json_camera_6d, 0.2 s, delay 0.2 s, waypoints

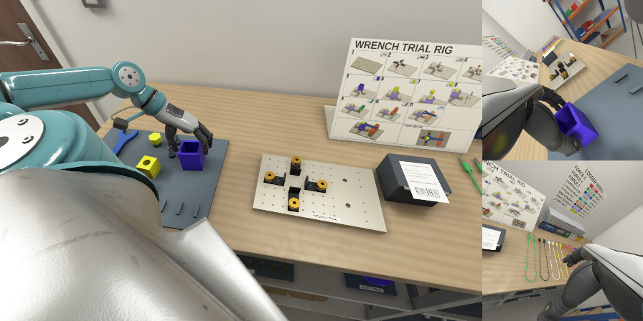R 549 96 146, 0 64 77, 76 -49 41, 96, tips 15 -12 123, 21 106 124, 4 106 125. L -140 -34 608, 4 65 76, -100 -1 5, 70, tips 15 -4 125, 24 -90 126, 6 -89 126. Base. Head 50 50. Camera 518, 0 -65 -76
{"right": {"position": [0.549, 0.096, 0.146], "rotation": [-0.644, -0.587, 0.490, 0.765, -0.494, 0.413], "gripper": 0.096, "thumb": [0.015, -0.012, 0.123], "index": [0.021, 0.106, 0.124], "middle": [0.004, 0.106, 0.125]}, "left": {"position": [-0.140, -0.034, 0.608], "rotation": [-0.037, 0.758, -0.651, -0.999, -0.005, 0.051], "gripper": 0.070, "thumb": [0.015, -0.004, 0.125], "index": [0.024, -0.090, 0.126], "middle": [0.006, -0.089, 0.126]}, "base": [0.000, 0.000, 0.000], "head": [0.868, 0.867]}

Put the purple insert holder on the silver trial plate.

{"right": {"position": [0.548, 0.096, 0.146], "rotation": [-0.647, -0.584, 0.491, 0.763, -0.495, 0.416], "gripper": 0.096, "thumb": [0.015, -0.012, 0.123], "index": [0.021, 0.106, 0.124], "middle": [0.004, 0.106, 0.125]}, "left": {"position": [-0.140, -0.030, 0.613], "rotation": [-0.030, 0.760, -0.649, -0.999, 0.000, 0.046], "gripper": 0.068, "thumb": [0.015, -0.006, 0.125], "index": [0.024, -0.088, 0.126], "middle": [0.006, -0.086, 0.126]}, "base": [0.000, 0.000, 0.000], "head": [0.866, 0.866]}
